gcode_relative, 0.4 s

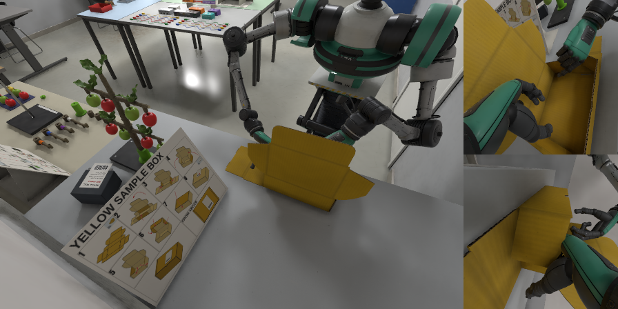R 548 -74 829, 80 30 -52, -31 95 7, 54, tips 13 0 126, 15 95 127, 7 43 71, -10 41 63, -21 40 57. L 483 95 914, -3 2 -100, -82 58 4, 47, tips 15 -16 124, 23 -77 125, 6 -78 125, -9 -40 66, -21 -39 59. Base. Camera 1005 168 1497, -49 -44 -75, -61 79 -6

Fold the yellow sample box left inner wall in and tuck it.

T1 G91 G1 X0.0 Y0.0 Z0.0 A0.0 B0.0 C0.0 S72.1
T1 M100 (thumb) 1.3 -2.8 -0.7
T1 M100 (index) 0.6 7.8 -1.6
T1 M100 (middle) -1.1 0.2 2.0
T1 M100 (ring) 0.0 -0.4 1.1
T1 M100 (little) -0.3 -0.5 1.1
T2 G91 G1 X0.0 Y0.0 Z0.0 A0.0 B0.0 C0.0 S47.3
